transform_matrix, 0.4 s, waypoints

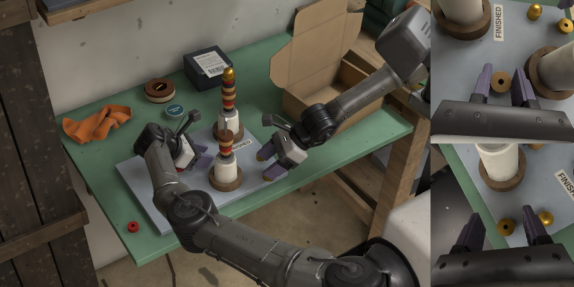R 550 40 866, 27 65 -71, 92 -38 0, 60. L 685 151 839, -10 -78 -62, -99 13 0, 32. Base. Camera -318 708 1989, 62 -37 -69, -52 -85 -1
right matrix: 0.271 0.925 0.267 0.550 0.657 -0.380 0.651 0.040 0.703 -0.001 -0.711 0.866; gripper: 0.060
left matrix: -0.079 -0.991 -0.104 0.685 -0.613 0.130 -0.779 0.151 0.786 0.002 -0.618 0.839; gripper: 0.032
base: 0.000 0.000 0.000

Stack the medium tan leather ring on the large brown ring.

left matrix: -0.077 -0.992 -0.100 0.685 -0.614 0.126 -0.780 0.152 0.786 0.002 -0.618 0.841; gripper: 0.000
